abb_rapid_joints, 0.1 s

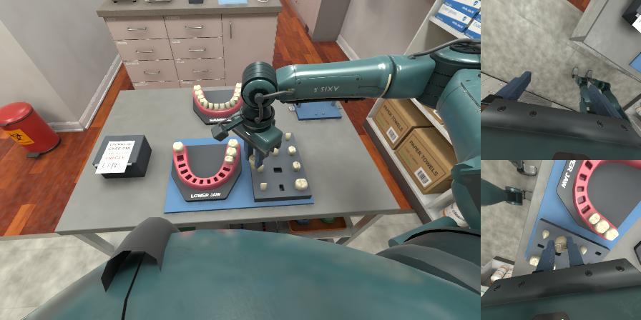R joints 81 46 -93 113 -99 84 -45, 408 -171 982, 0 0 -100, 93 38 0, 23. L joints -3 110 7 107 110 -88 19, 366 443 1153, 0 0 -100, 0 -100 0, 110. Torso joints 487. Base. Head -20 52. Camera 100 -25 1408, 58 -21 -79, -34 -94 0
T_ROB_R: MoveAbsJ [81.0,46.1,-92.8,112.9,-99.3,84.1,-44.6], vmax, fine, tool0;
T_ROB_R: g_MoveTo 23.5;
T_ROB_L: MoveAbsJ [-2.8,109.6,6.7,107.3,109.7,-87.7,18.6], vmax, fine, tool0;
T_ROB_L: g_MoveTo 110.0;
Set_torso [486.6];
Set_base [0.0,0.0,0.0];
Set_head [-19.7,51.7];

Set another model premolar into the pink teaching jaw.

T_ROB_R: MoveAbsJ [81.3,41.0,-92.8,107.9,-98.8,84.2,-54.0], vmax, fine, tool0;
T_ROB_R: g_MoveTo 0.4;
T_ROB_L: MoveAbsJ [-2.8,109.5,6.7,107.2,109.7,-87.7,18.6], vmax, fine, tool0;
Set_base [0.0,-0.1,0.0];
